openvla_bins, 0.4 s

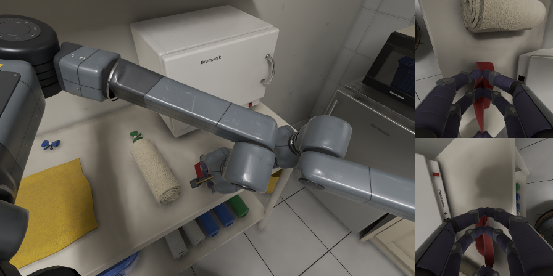R 180 45 690, -24 16 96, 33 94 -8, 0, tips 22 -4 176, 22 8 177, -22 8 177, -22 -8 177. L 14 99 645, -24 16 96, -33 -94 8, 0, tips 22 5 177, 22 -13 177, -22 -7 176, -22 5 176. Head 14 47. Camera 609, 0 -68 -73

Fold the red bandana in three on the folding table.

131 151 142 104 135 120 0 128 128 128 128 128 128 128 128 128 128 128 128 132 150 138 104 135 121 0 128 128 128 128 128 128 128 128 128 128 128 128 128 128
